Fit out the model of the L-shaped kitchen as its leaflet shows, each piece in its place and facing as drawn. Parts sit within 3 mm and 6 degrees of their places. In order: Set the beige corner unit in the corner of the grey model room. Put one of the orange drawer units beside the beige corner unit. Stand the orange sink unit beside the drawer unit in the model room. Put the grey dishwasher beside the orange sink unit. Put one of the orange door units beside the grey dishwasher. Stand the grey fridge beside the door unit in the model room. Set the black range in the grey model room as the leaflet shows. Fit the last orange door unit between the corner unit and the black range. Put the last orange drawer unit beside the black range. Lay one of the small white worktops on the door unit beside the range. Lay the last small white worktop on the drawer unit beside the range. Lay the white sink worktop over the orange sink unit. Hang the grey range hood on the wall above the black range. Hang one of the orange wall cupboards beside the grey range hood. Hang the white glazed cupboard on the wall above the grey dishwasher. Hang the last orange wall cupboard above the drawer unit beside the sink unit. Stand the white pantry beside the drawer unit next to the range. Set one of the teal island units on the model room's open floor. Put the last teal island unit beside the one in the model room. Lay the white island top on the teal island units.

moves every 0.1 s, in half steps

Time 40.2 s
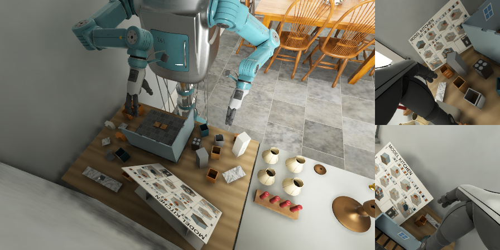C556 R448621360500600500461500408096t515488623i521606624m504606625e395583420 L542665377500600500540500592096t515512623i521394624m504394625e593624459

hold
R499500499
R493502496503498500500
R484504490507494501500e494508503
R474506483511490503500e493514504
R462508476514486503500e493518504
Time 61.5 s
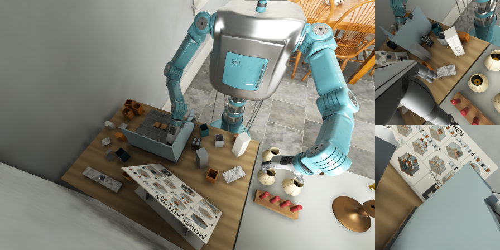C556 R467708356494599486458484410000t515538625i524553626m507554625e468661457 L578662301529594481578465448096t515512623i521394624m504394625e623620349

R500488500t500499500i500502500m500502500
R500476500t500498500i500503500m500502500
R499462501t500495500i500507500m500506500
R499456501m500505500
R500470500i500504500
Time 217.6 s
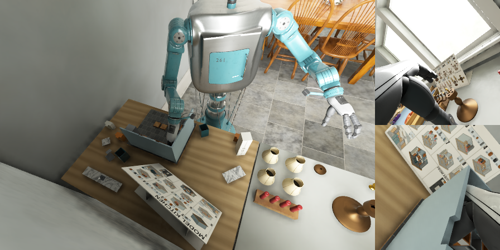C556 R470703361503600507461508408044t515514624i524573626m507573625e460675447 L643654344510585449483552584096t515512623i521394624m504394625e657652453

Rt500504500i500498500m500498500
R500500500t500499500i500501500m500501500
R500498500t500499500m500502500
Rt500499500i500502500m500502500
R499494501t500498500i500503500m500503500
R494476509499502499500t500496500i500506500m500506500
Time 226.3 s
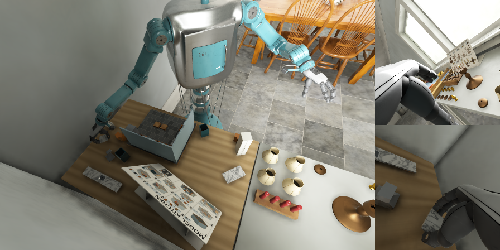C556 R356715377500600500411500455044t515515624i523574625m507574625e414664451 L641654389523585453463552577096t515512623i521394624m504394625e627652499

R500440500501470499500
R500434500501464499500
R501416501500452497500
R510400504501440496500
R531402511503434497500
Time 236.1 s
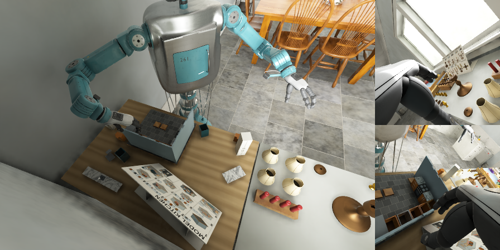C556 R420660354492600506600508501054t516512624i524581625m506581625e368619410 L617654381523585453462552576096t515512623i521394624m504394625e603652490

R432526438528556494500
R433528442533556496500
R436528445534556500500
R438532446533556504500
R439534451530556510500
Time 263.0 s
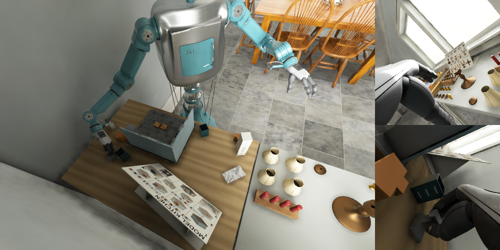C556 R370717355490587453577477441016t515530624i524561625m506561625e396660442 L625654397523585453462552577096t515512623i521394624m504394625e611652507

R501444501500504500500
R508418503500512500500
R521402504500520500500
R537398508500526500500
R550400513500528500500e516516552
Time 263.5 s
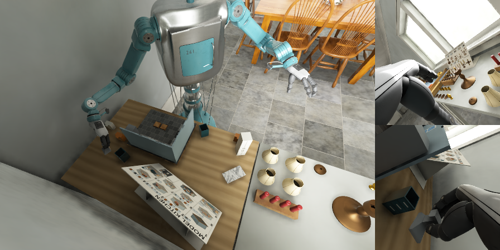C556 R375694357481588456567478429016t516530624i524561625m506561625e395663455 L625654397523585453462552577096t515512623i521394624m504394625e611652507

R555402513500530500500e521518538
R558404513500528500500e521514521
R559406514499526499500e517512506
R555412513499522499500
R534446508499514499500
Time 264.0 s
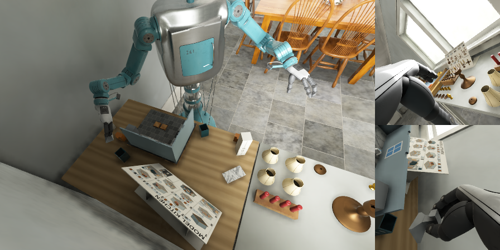C556 R389670360471587461548478415016t516530624i524561625m506561625e400667460 L625655397523585453462552577096t515512623i521394624m504394625e611653507

R511480503
hold
hold
hold
B502503494
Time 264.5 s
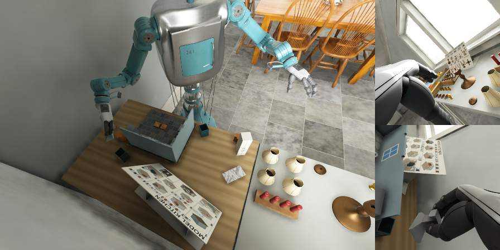C556 R390669361471587461547477415016t516530624i524561625m506561625e400667460 L625654397523585453463552577096t515512623i521394624m504394625e611652507

B504510484
B507517472
B510523461
B513528452
B515533444
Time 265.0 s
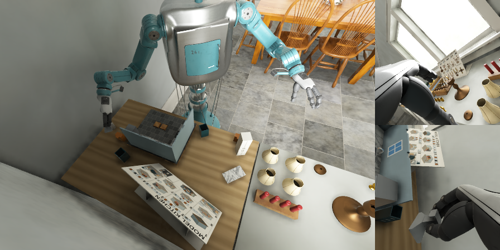C556 R385669376466587465535477409016t516530624i524561625m506561625e408667470 L623654378516585450474552581096t515512623i521394624m504394625e622652491

R501500499 B517537437
B519541431
B520543427
B521543425
B521543425
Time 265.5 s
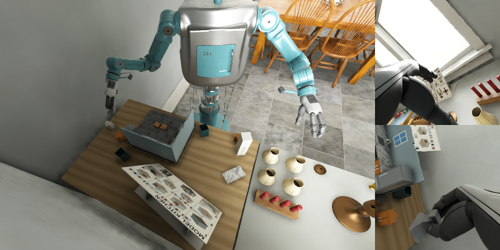C556 R382669406458587476508477403016t516530624i524561625m506561625e430667490 L612654343502585448497552585096t515512623i521394624m504394625e642652453

B521543426
B520541430
B518538435
B516534441
B514530448
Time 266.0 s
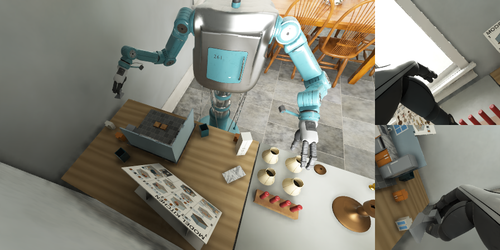C556 R387669434453587487483477404016t516530624i524561625m506561625e456667503 L593654314489585449519552583096t515512623i521394624m504394625e650652411

R499500501501500499500 B511525458
R500500500 B508519468
B505512479
B502506490
hold
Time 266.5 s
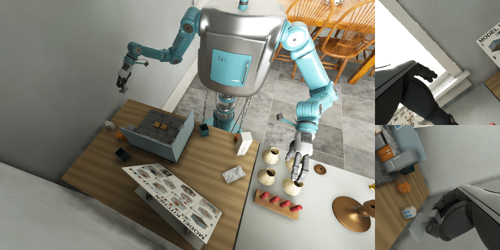C556 R390669443453588492475478406016t516530624i524561625m506561625e467667506 L584654305484585450526552581096t515512623i521394624m504394625e650652393

hold
hold
hold
R525500486503500494500
R551500472506500489500
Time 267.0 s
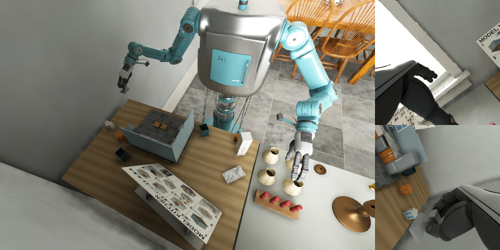C556 R394669441455589493474480406016t516530624i524561625m506561625e467667506 L585654305484585450526552581096t515512623i521394624m504394625e650652394

R575502456514500472500
R590504446524502456500
R597512442530510453500e448490442
R597526442530520462500
R585548452521536487500
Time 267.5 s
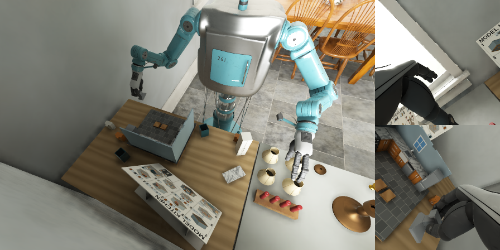C556 R419674427487598517462511408016t516530624i524561625m506561625e458666495 L585654305484585450526552581096t515512623i521394624m504394625e650653394

R565568463514550514500
R542578477504554533500
R521580490496552541500
R510584499490552541500
R506586500489550540500
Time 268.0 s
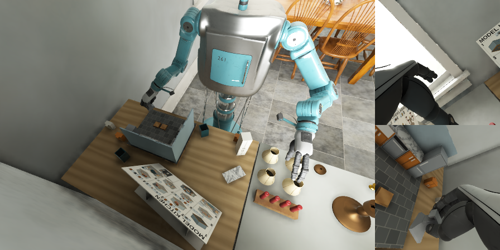C556 R427695424470591527422492438016t516530624i524561625m506561625e475674493 L585654305484585450526552581096t515512623i521394624m504394625e650653394

R503588500492544531500
R500584500494536520500e538510484
R499554499496520510500e508502491
R497520500
hold
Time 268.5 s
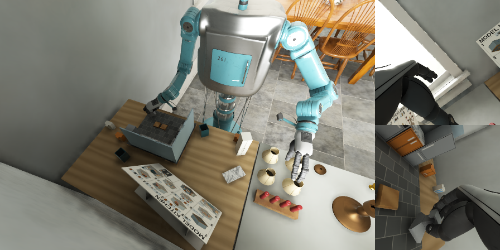C556 R427709424464588531412479456016t516530624i524561625m506561625e484676490 L585654305484585450526552581096t515512623i521394624m504394625e650652394

hold
hold
hold
R497508503503498497500
R496518504506498494500
R496520504504498496500
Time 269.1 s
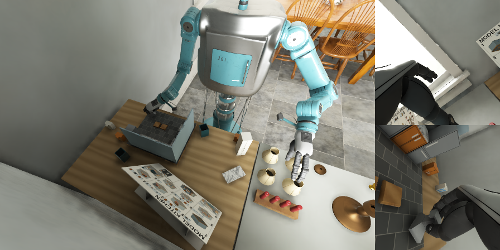C556 R426712424466588533412483455016t516530624i524561625m506561625e484676490 L585654305484585450526552581096t515512623i521394624m504394625e650652394

R497518500
R500514500
R501510499
hold
R500502500
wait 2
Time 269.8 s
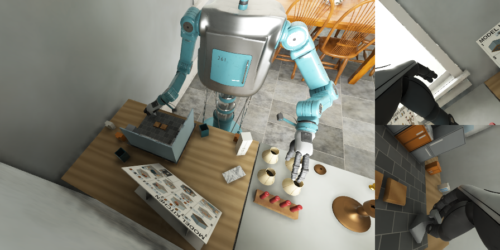C556 R426714424466588532413483454016t515530624i524561625m506561625e484676490 L585654305484585450526552581096t515512623i521394624m504394625e650652394

R500500500t500507498i499497499m500497499
Rt500499500i500499500m500499500
R500498500i500501500m500501500
R501494499t500499500i500502500m500502500
R503476494499500499500t500499500i500503500m500503500
R503454489493500496500t500498500i500503500m500503500
R503436492475500486500t500492500i500508500m500509500
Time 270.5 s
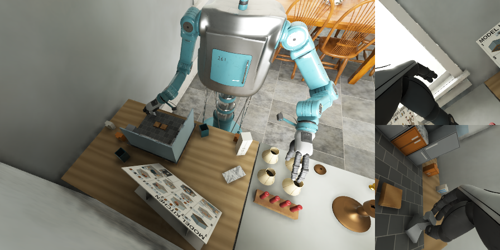C556 R427709423467589530412483455022t515528625i524564625m507564625e484676490 L585654305484585450526552581096t515512623i521394624m504394625e650652394

R497428500456498476500t500491500i500510500m500510500
R482436507446496472500
R466452514445496470500m500504500
R455474520443498469500
R453490527443498469500
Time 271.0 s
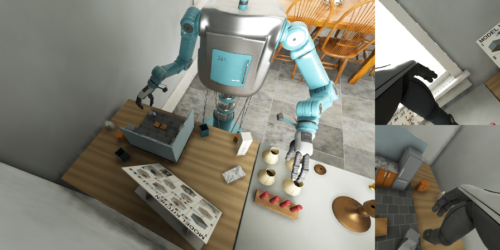C556 R421695423491598485409486460040t515519624i524574625m507574625e482674501 L585654305484585450526552581096t515512623i521394624m504394625e650652394

R469500543443498469500
R490506555443496469500
R507512558443496466500
R516522552443498466500
R510538538446500469500e513470549
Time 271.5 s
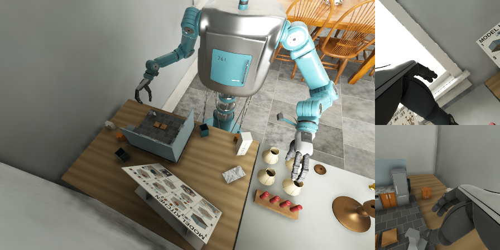C556 R420697435519577439407493463041t515519625i524574625m507575625e487665522 L585654305484585450526552581096t515512623i521394624m504394625e650652394

R504552524452500472500e507494510
R503560506456500473500e510524467
R507562487460498475500
R508546480472498483500
R504520487
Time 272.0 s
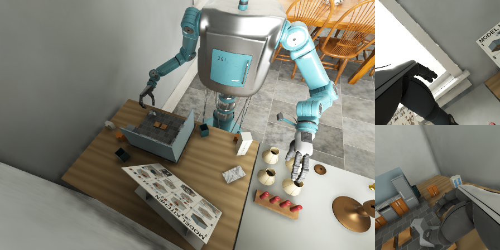C556 R422710435533543416407500463041t515519625i524574625m507575625e489669515 L585654305484585450526552581096t515512623i521394624m504394625e650652394

R501504496497500500500
hold
hold
R501500496t500502500i500499500m500499500
R506510477500492500500t500506500i500495500m500495500
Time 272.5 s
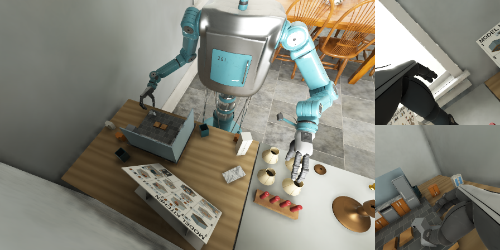C556 R422711434533542415407500464040t515519625i524574625m507574625e490670514 L585654305484585450526552581096t515512623i521394624m504394625e650652394

R510518459500486500500t500506500
R510520456t500505500i500495500m500495500
R511516466t500505500i500495500m500495500
R510508482t500504500i500495500m500495500
Rt500504500i500495500m500495500
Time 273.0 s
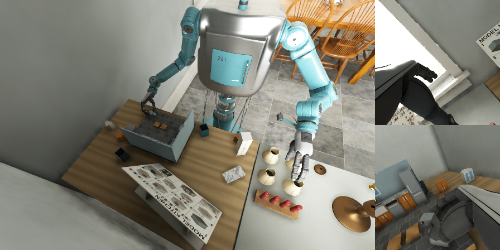C556 R425715426538542418409500458024t516527625i524566625m507566625e487672508 L585654305484585450526552581096t515512623i521394624m504394625e650652394

Rt500505500i500495500m500495500
Ri500495500m500495500
Rt499502500i500494500m500494500
Rt500503499i500498499m500498499
Rt500509497i499497498m500497498
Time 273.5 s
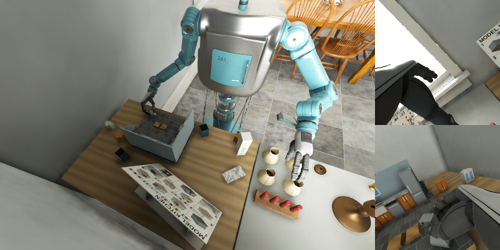C556 R425714426538542418409500458017t515529625i524561626m507561626e487672508 L585654305484585450526552581096t515512623i521394624m504394625e650652394

Rt501515495i499496498m499496497
Ri499495498m499495497
Ri499493498m499494497
Rm500493497
Rt501512497
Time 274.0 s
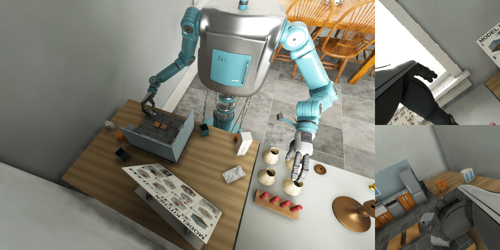C556 R425715426538542418409500458015t515532624i524562625m506562625e487672508 L585654305484585450526552581096t515512623i521394624m504394625e650652394

R501496499
R507478493501496499500
R518456482503490497500
R538442456504474496500
R556440432504456493500
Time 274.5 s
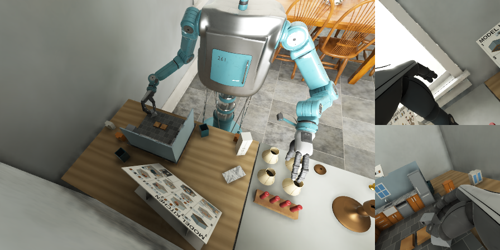C556 R430707421546543422414502450016t515531624i524561625m507562625e484670512 L585654305484585450526552581096t515512623i521394624m504394625e650652394

R569440416507444490500
R573440412510440490500
R576442412511440491500
R578444411510444493500
R579444412508462494500
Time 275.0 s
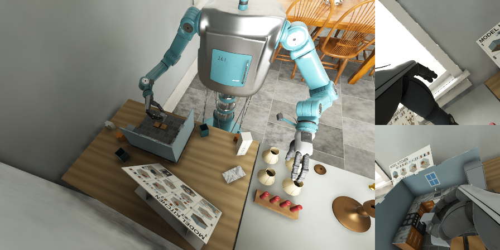C556 R451691399581543460451514414015t515531624i524561625m507562625e461666500 L585654305484585450526552581096t515512623i521394624m504394625e650652394

R579444415506480497500
R582444418501490499500
R580448419
R572462428
R556478443
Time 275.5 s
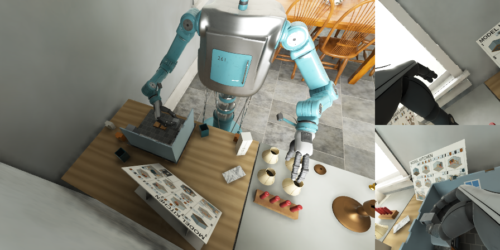C556 R472678378586542470460517410015t515531624i524561625m507562625e458667484 L585654305484585450526552581096t515512623i521394624m504394625e650652394

R531492469
R510498490
hold
hold
R504504499
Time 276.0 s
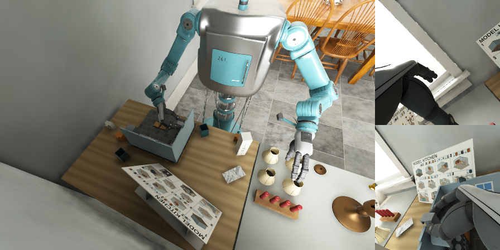C556 R476677374586542470460517410015t515531624i524561625m507562625e459668480 L585654305484585450526552581096t515512623i521394624m504394625e650652394

R508508497499502499500
R511510497
R508510497
R506512497
R501516499t502513496m499494498
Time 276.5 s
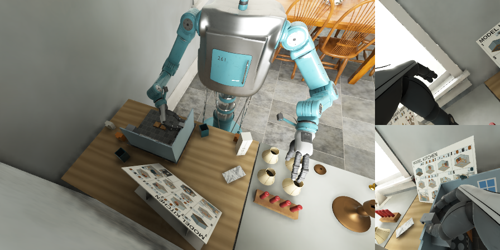C556 R478679373585541469459516410015t515531624i524561625m507562625e461669480 L585654305484585450526552581096t515512623i521394624m504394625e650652394

R501516501
R503516500
R501510496
R500506494
R500504494500498500500
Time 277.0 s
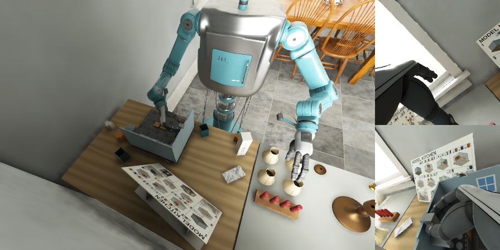C556 R477682373586541469459516410015t516530624i524560625m506561625e462670480 L585654305484585450526552581096t515512623i521394624m504394625e650652394

R500504494496498501500
R500504494486500506500
R500506497479502510500i499496499
R501506499482500510500
R503506500489500506500
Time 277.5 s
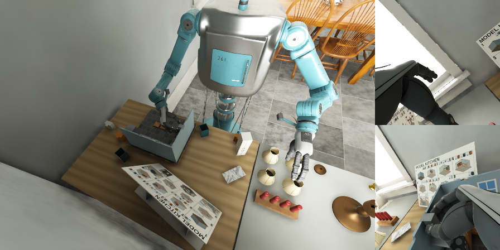C556 R477683372583542464459503409015t516530624i524560625m506561625e465671481 L585654305484585450526552581096t515512623i521394624m504394625e650652394

R503506500
hold
hold
R501502501t501507498i500498499m500498499
Rt499500500i500499500m500499500
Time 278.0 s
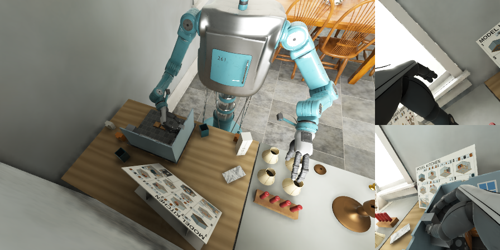C556 R477683372583541463459501409016t516531624i524561625m506561625e465671482 L585654305484585450526552581096t515512623i521394624m504394625e650652394

R500502500t500499500i500501500m500501500
R494500503t500498500i500502500m500501500
R476492513501500501500t500498500i500503500m500502500
R455486526504504501500t500497500i500503500m500503500
R434496550516516501500t500492500i500508500m500509500
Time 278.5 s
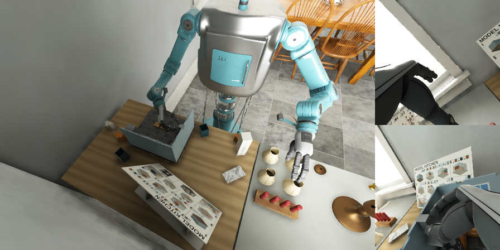C556 R472682375582543463458502409022t516527624i524564625m506564625e463670484 L585654305484585450526552581096t515512623i521394624m504394625e650652394

R415512571527532504500t500488500i500513500m500514500
R410524582531544506500t500484500i500517500m500517500e492478585
R410530582533550504500t500483500i500518500m500518500e510484578
R405534575531556506500e520492559
R401534563530560507500e527502535
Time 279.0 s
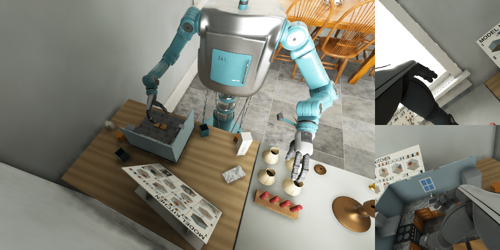C556 R448689395562558447426521436065t515507625i524587625m506587626e462665504 L585654305484585450526552581096t515512623i521394624m504394625e650652394

R394532544525562508500e533516504
R388530524521564510500
R384528506516566513500
R383526490513566516500
R383524476509562517500
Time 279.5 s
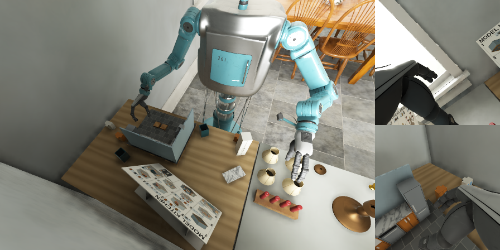C556 R416697400520572434402520492070t516504625i524588625m506589625e469671495 L585654305484585450526552581096t515512623i521394624m504394625e650652394

R384524466504560518500
R385526462501554521500
R392532461500546523500e495494391
R418548463499534518500
R450560468497524514500
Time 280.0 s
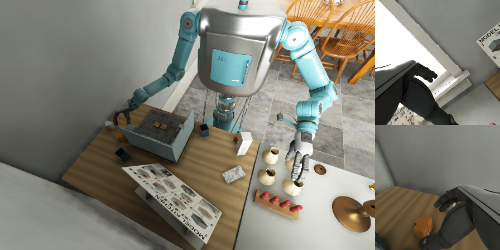C556 R385705392478572435407504536070t516504625i524588625m506589625e469672469 L585654305484585450526552581096t515512623i521394624m504394625e650652394

R482542479
R500516489
hold
hold
R500502497
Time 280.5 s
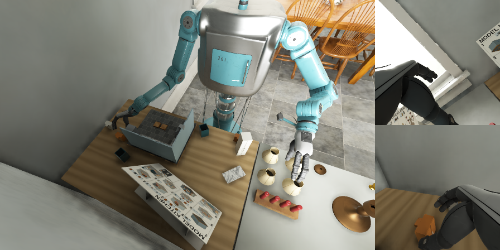C556 R383710390472571436409501541070t516504625i524588625m506589625e470671463 L585654305484585450526552581096t515512623i521394624m504394625e650652394

hold
R497512492500502500500t500505500i500494500m500495500
R490534482500502503500
R489546475i500494500m500495500
R490540476t499504500i500495500m500495500
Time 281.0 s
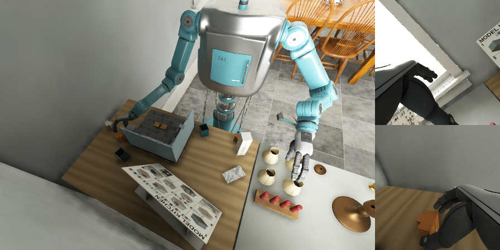C556 R381717387470571436409500542060t516509625i524583625m506584625e469669457 L585654305484585450526552581096t515512623i521394624m504394625e650652394

R493524484t499504500i500495500m500495500
R497510494t500504500i500495500m500495500
Rt500504500i500495500m500495500
Rt500504500i500495500m500495500
Rt500504500i500495500m500495500
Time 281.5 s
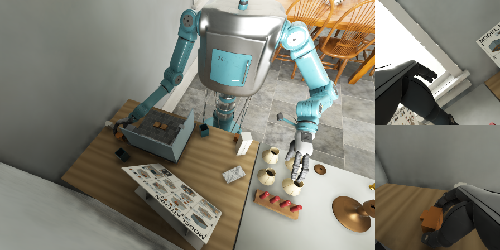C556 R380720385470571436409500542047t515514625i524575625m506577625e467667454 L585654305484585450526552581096t515512623i521394624m504394625e650652394

Rt500499500i500501500m500495500
Rt500501500i500501500m500499500
Rt500506499i500498500m500498499
Rt501512498i499494499m500497498
Rt501515498i499493499m500494498
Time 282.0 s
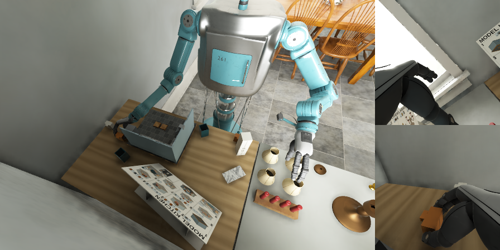C556 R380720385470571436409500542045t515515624i524574625m506575625e467667454 L585654305484585450526552581096t515512623i521394624m504394625e650652394

Rt501513498
Rt500513498i500493499m500493498
hold
R499486501500498500500m500493499
R499462501500494500500
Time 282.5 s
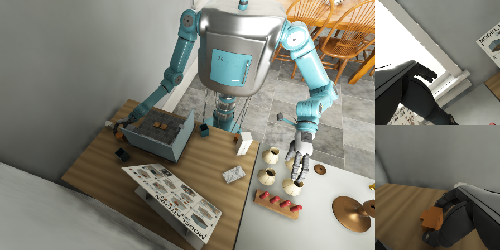C556 R380719385471571436409500541043t515516624i524574625m506574625e467667455 L585654305484585450526552581096t515512623i521394624m504394625e650652394

R503438506500480500500
R514422511500460500500e469510591
R535430518500444500500e451500623
R562458525500436500500e448488634
R576482531497434500500e447468633
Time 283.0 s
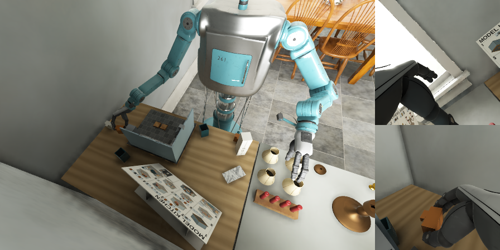C556 R388703388496571430400499505043t515516624i524574625m506574625e460668479 L585654305484585450526552581096t515512623i521394624m504394625e650652394

R579494531497434500500e434444620
R575498529499436499500
R569502527499440499500
R561500524499446499500t502513498i499493499m500493498
R541500521500462497500
